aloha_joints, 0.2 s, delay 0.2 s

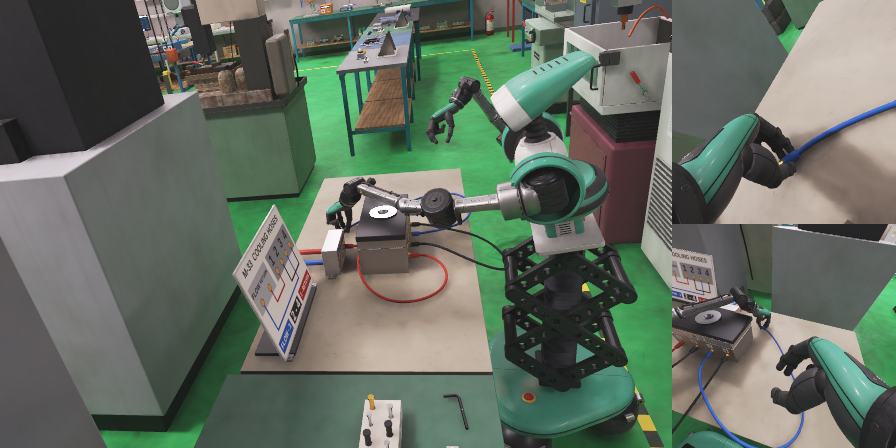R joints 23 66 35 134 99 -95 51, 366 -253 259, -2 49 -87, 100 4 0, 26, tips 15 26 124, 24 67 125, 6 67 125, -10 40 66, -21 39 60. L joints 86 -2 -61 36 57 -58 2, 719 -39 16, 0 0 -100, -85 52 0, 10, tips 15 -29 124, 23 -54 126, 5 -54 126, -12 -42 77, -21 -41 69. Torso joints 194. Base. Camera 232 1555 880, 27 -85 -45, -96 -23 -14
[1.510, -0.031, -1.071, 0.634, 0.991, -1.007, 0.037, 0.10, 0.015, -0.029, 0.124, 0.023, -0.054, 0.126, 0.005, -0.054, 0.126, -0.012, -0.042, 0.077, -0.021, -0.041, 0.069, 0.405, 1.154, 0.616, 2.341, 1.735, -1.662, 0.890, 0.27, 0.015, 0.026, 0.124, 0.024, 0.067, 0.125, 0.006, 0.067, 0.125, -0.010, 0.040, 0.066, -0.021, 0.039, 0.060, 0.194, 0.000, 0.000, 0.000]

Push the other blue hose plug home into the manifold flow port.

[1.538, -0.017, -1.057, 0.667, 0.993, -1.053, 0.050, 0.00, 0.018, -0.056, 0.114, 0.021, -0.041, 0.120, 0.005, -0.039, 0.118, -0.012, -0.046, 0.086, -0.020, -0.043, 0.075, 0.405, 1.153, 0.618, 2.342, 1.735, -1.663, 0.891, 0.27, 0.016, 0.026, 0.124, 0.025, 0.067, 0.125, 0.006, 0.067, 0.125, -0.010, 0.040, 0.066, -0.021, 0.039, 0.060, 0.194, 0.000, 0.000, 0.000]
